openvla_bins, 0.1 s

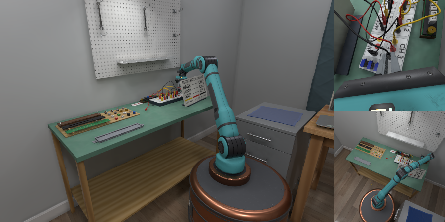R 120 -218 1844, -24 91 -34, -93 -11 36, 10. Base. Camera 1252, -2 -94 -34

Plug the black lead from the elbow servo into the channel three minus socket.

128 129 128 128 128 129 0 128 128 128
